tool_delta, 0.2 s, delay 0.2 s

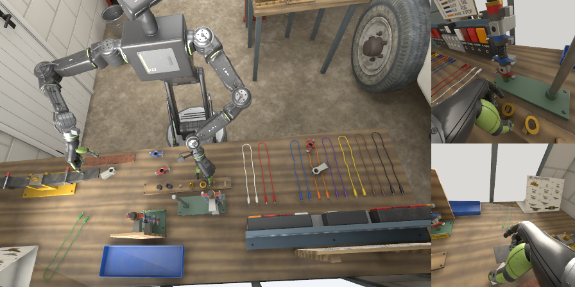R -698 959 351, 38 90 -23, -51 0 -86, 55, tips 15 -1 124, 15 95 125, 7 43 74, -10 40 66, -21 39 59. L -183 1114 293, -28 89 -36, -80 0 61, 32, tips 15 -14 124, 15 -80 125, 6 -43 74, -10 -40 66, -22 -39 60. Base. Camera 1167, -10 91 41, 99 11 0

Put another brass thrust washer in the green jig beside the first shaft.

R500500500500500500500t500500500i500500500m500500500r500500500l500500500 L500498502500500500499t500498500i500503500m500500500l500500500 B500500500
